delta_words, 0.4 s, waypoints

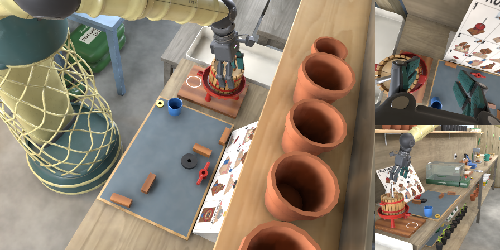R 207 756 686, 31 94 -14, -41 0 -91, 86. Base. Camera 1010, 6 84 53, 100 -8 0

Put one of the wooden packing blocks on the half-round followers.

R right 8 down 78 near 57 tipnear 5 cw 1 tipright 11 B500500500
